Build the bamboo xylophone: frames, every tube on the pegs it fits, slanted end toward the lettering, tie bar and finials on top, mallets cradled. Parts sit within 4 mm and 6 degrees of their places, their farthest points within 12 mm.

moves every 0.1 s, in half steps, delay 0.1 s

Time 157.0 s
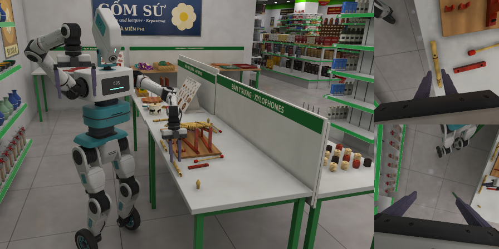C518 R385574567500600500593500538128e327531609 L489675619506598480596500528031e474603707

L502536499
L502532499
L500522500
L500510500
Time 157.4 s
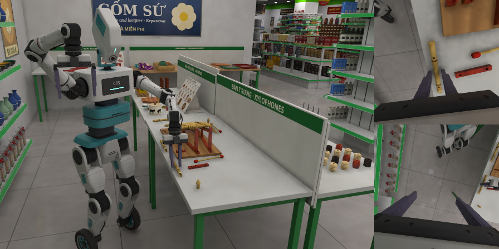C518 R385574567500600500593500538128e327531609 L489682619506598480596500527031e472606706

hold
L500500500
L500500500500500500469
hold
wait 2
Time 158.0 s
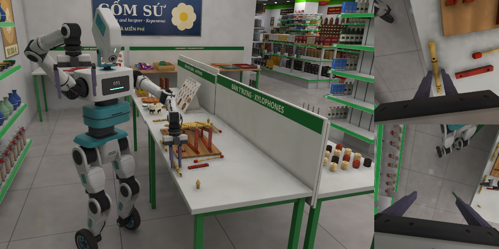C518 R385574567500600500593500538128e327531609 L489682619506598480596500527017e472606706

hold
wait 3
L500486500
L500468500e509478499
L500442500
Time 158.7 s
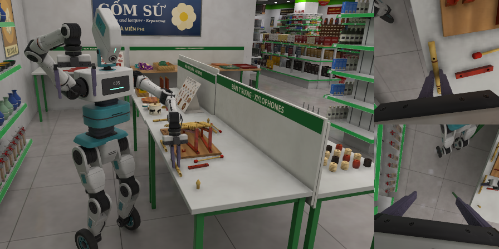C518 R385574567500600500593500538128e327531609 L489680619506598480596500527017e473604706

L501418502
L501398506501504502500
L505388516501510502500
L512392537500520500500
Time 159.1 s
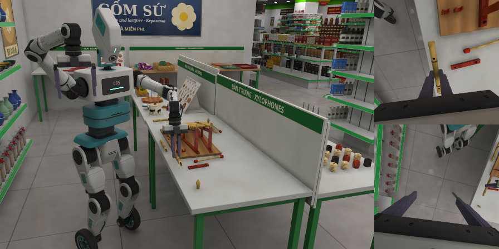C518 R385574567500600500593500538128e327531608 L490661620505598479597500525017e477594709

L520402558500532500500e542452556
L527418574501542502500
L531430588501550502500
L533442596501554502500
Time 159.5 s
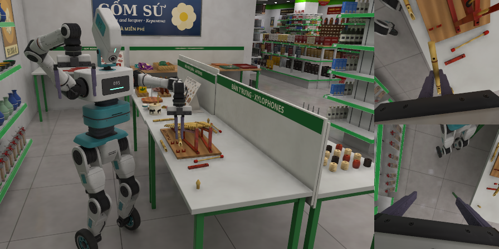C518 R385574567500600500593500538128e327531609 L495640633500598478600500499017e487586724

L536450602503558501500
L537456603503560501500
L538462605500560500500e518484575
L539470609500560500500
